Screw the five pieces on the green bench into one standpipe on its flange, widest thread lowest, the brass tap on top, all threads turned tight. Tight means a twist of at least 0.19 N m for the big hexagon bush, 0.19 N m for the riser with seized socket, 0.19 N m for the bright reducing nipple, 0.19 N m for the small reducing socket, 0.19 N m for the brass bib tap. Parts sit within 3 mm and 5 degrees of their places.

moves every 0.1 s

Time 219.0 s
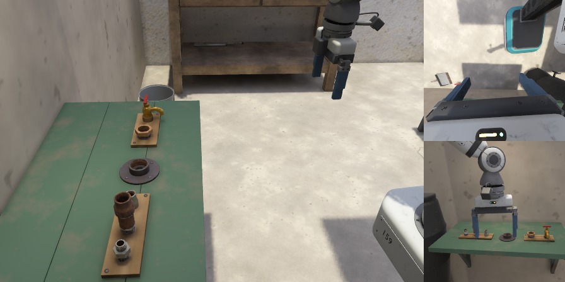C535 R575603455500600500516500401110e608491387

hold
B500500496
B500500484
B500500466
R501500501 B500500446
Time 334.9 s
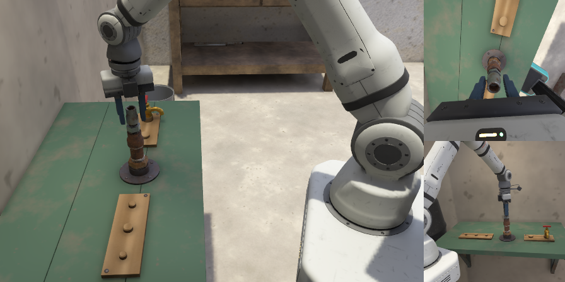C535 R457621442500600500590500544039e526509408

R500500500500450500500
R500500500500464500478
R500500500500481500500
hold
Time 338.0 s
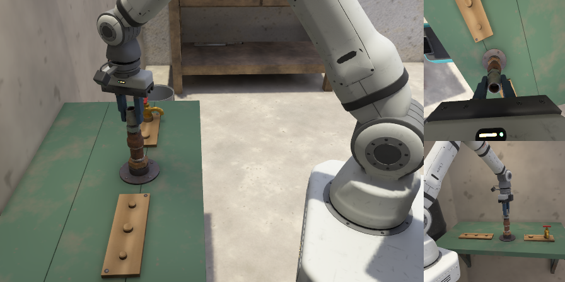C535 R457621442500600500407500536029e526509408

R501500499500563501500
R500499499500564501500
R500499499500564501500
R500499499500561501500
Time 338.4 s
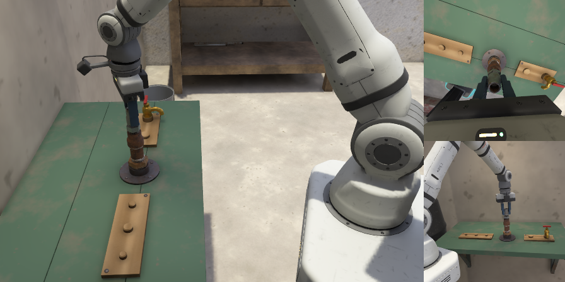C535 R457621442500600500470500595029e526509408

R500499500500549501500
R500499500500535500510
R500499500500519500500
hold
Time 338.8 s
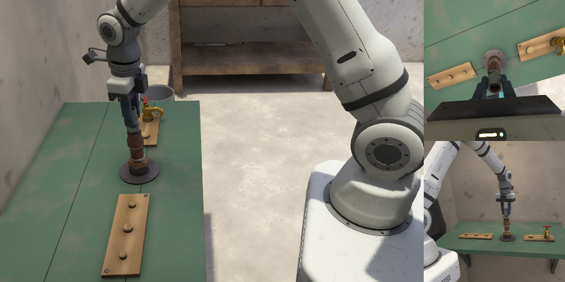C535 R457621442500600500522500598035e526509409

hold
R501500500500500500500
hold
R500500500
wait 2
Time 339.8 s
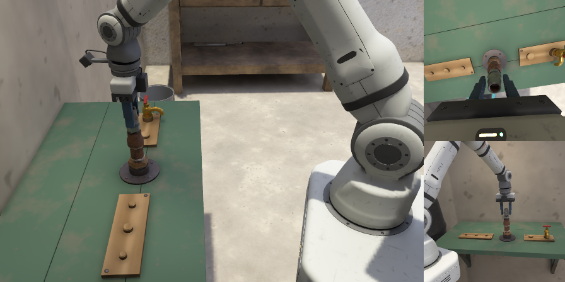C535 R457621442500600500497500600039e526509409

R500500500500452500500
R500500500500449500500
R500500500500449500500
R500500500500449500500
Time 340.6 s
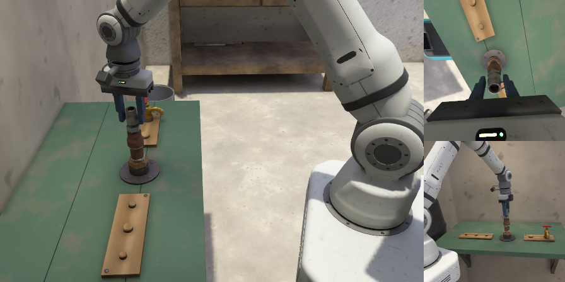C535 R457621442500600500401500512039e526509409

R501500500500472500478
R500500500500485500500
R500500500500494500500
hold
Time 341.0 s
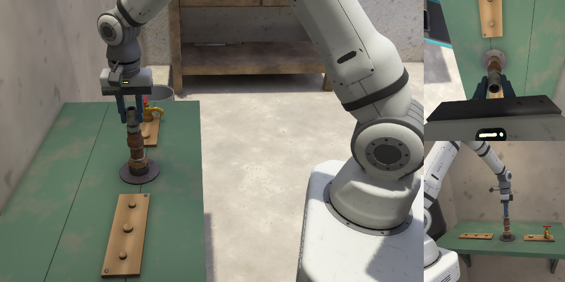C535 R457621442500600500400500493029e526509409

hold
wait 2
R500500500500514500500
R500500500500529500500
R500500500500541500500
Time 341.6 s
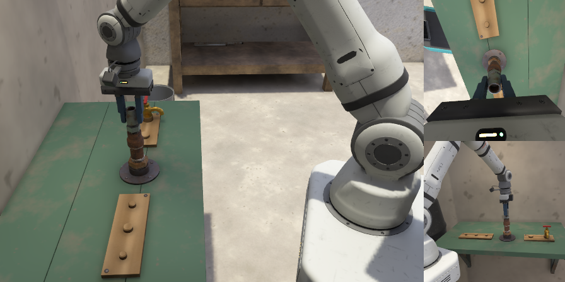C535 R457621442500600500401500512029e526509409

R500500500500547500500
R501500500500550500500
R501500500500549501500
R501500500500546501500
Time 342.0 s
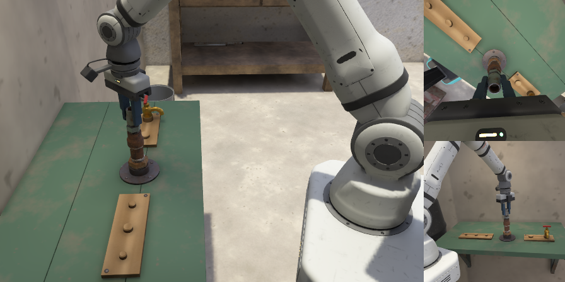C535 R457621442500600500430500571029e526509409

R500500500500543500500
R500500500500536500500
R500500500500530500500
R501500500500522500500
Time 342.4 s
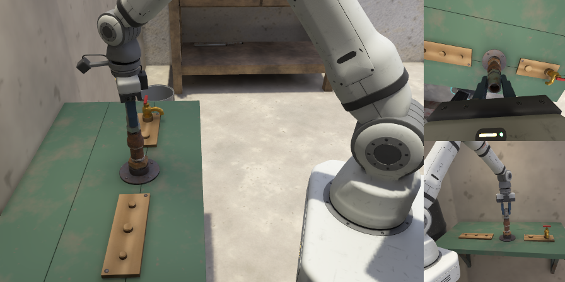C535 R457621442500600500474500597029e526509409

R501500500500516500500
hold
R500500500500504500500
hold
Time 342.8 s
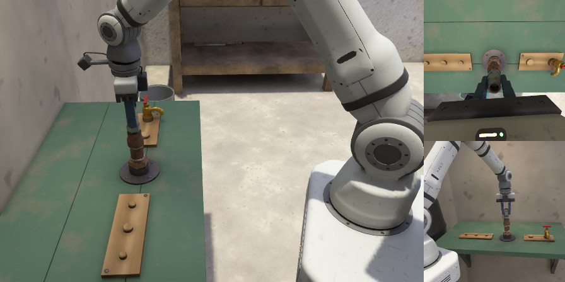C535 R457621442500600500487500599029e526509409

hold
R500500500500500500510
hold
hold
hold
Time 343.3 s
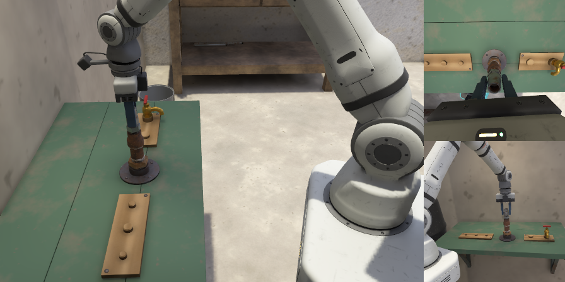C535 R457621442500600500488500599038e526509409

hold
hold
R500499500
R500495500
R500489500500498500500
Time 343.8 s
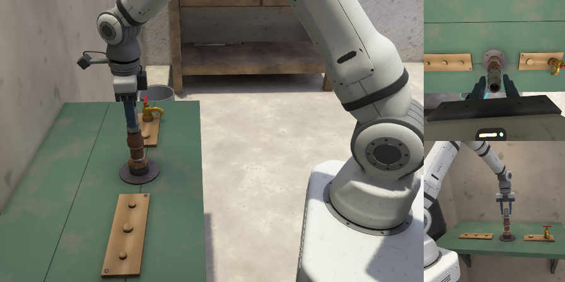C535 R457620442500600500488500599039e526509409

R501482500500488500500
R501478500500475500500
R500477500501459500500
R500479500500447500495
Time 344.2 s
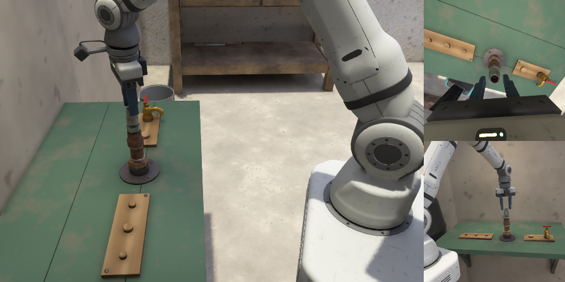C535 R457612442500600500448500586039e529506407

R500483504500440500500
R500487509500439499500
R499492517500439499500
R498496525500439500500
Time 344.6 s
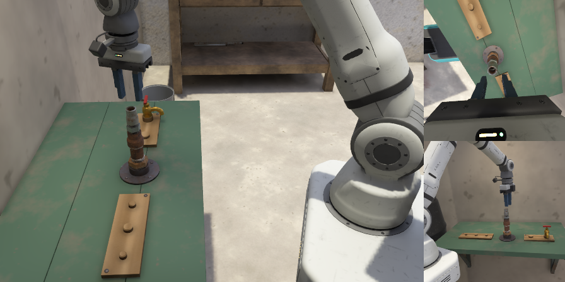C535 R457607447500600500402500517034e530505408

R499501534500438500500
R499504540500438500500
R498508544500438499500
R497512546501438500500
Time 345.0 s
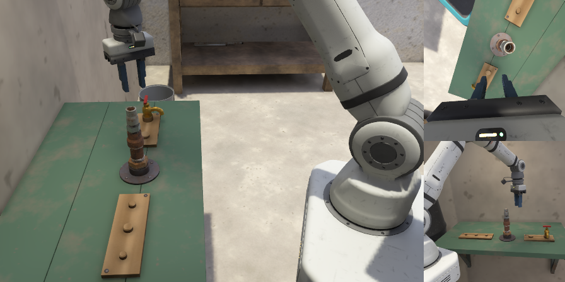C535 R456609463500600500423500436034e528511416

R498515547501438500500
R498516547501439500500
R498517546500439499500
R498519544500438499500
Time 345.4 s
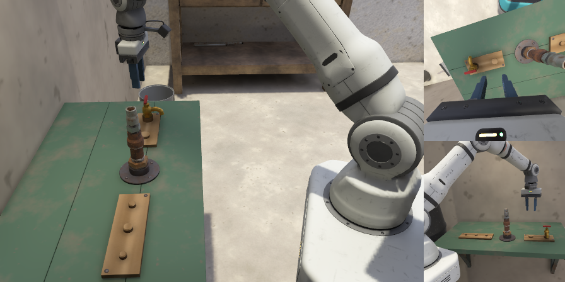C535 R455616482500600499498499400034e523520427

R498521541500438500500
R499521538501438501500
R499521533501439501500
R499520528501439500500
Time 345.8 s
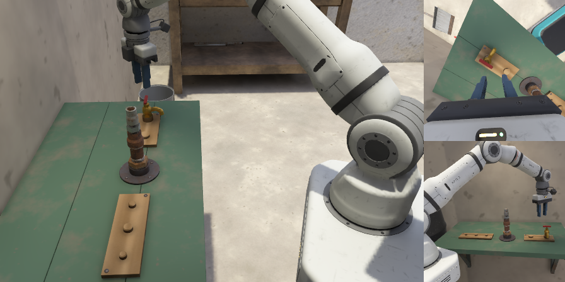C535 R454625497500600500575500433034e520532437

R499520521501441500500
R499519516500445500500
R500516510500457500500
R499514506500470500500
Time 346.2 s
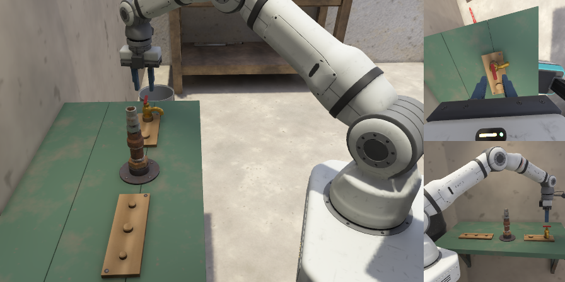C535 R454632503500600500600500496034e518541443

R500510503501484500500
R500507501
R500503500
hold
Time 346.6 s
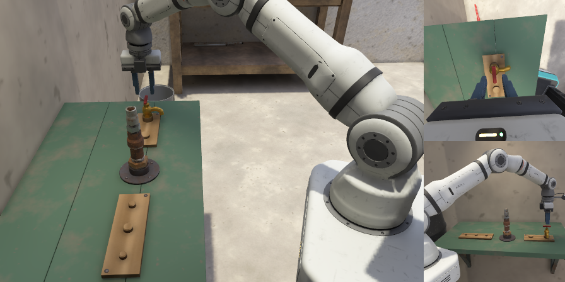C535 R454635503500600500600500505034e517543443

hold
hold
R500505500
R500511499500501500500
R500517499
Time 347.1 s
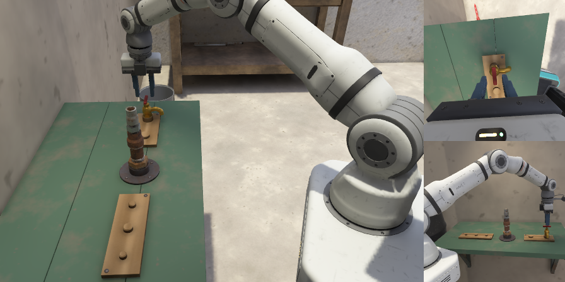C535 R454637503500600500600500505034e517543444

R500517499
R500514500
R500509500500500500466
hold
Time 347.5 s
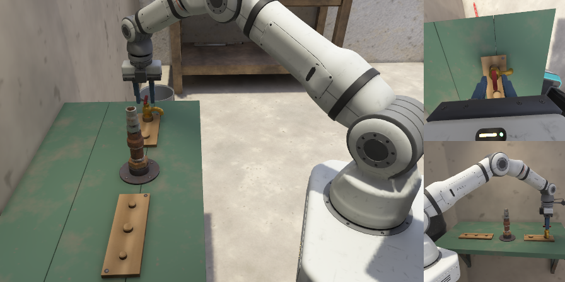C535 R454643503500600500600500504028e516546444

hold
R500500500
hold
hold
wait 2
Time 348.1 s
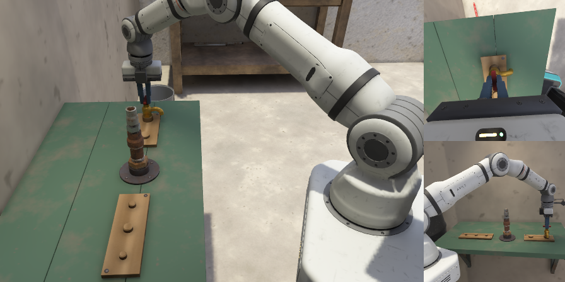C535 R454643503500600500600500504010e516546444

R500493500
R500484500
R500470499
R501458496
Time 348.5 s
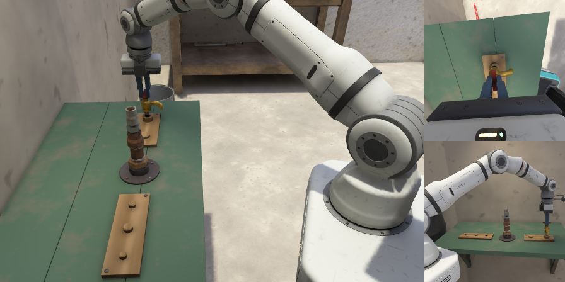C535 R454635503500600500600500504010e516544443

R501448488500501500500
R501444479
R502444469500502500500
R503448462
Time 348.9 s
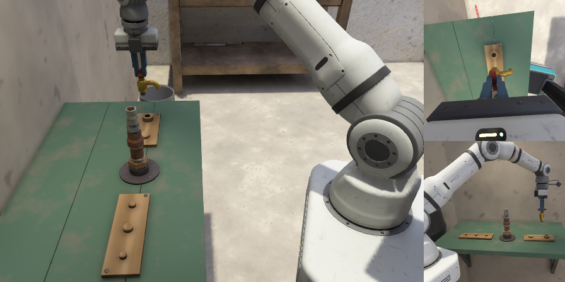C535 R454613494500600500600500502010e521530436

R503454455
R503460449499501500500
R503466445
R503470443500502500500
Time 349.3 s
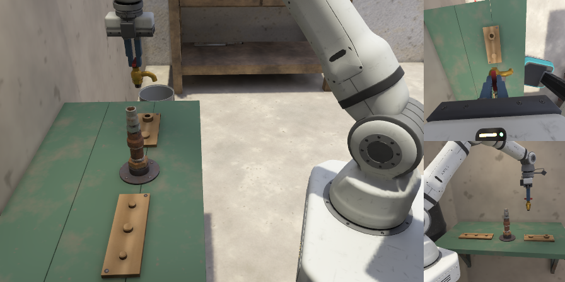C535 R456598473500600500600500501010e527514422

R503476443
R503481445
R503488451499501499500
R502493458
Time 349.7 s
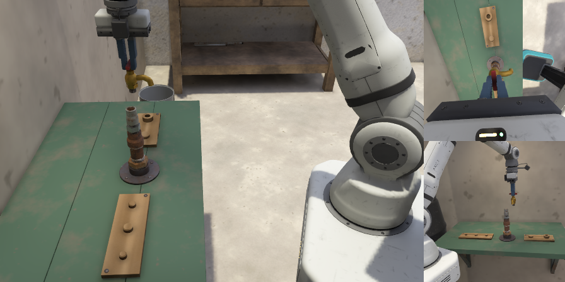C535 R457591451500600500600500499010e534504409

R501499466499501500500
R501503474
R501505484
R500507493
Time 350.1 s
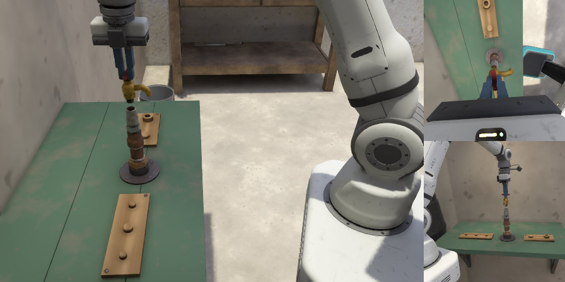C535 R457593442500600500600500499010e536501404

R500505498
hold
hold
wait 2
R500501501
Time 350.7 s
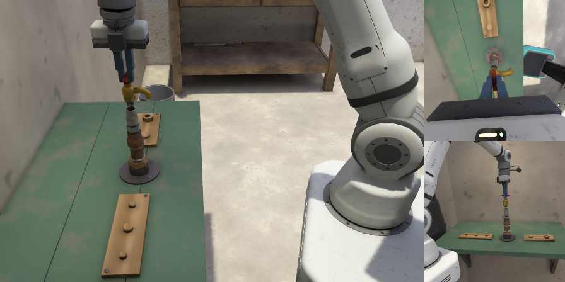C535 R457594442500600500600500499010e535501404

R500504500
R500506500
R501505500
R501505500
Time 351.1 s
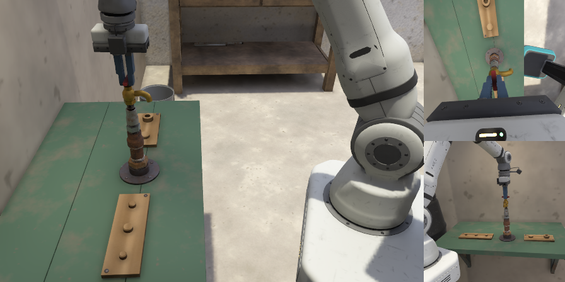C535 R457596442500600500600500499010e535502404

R501504500
R500504500
R500502500
R500501500
hold
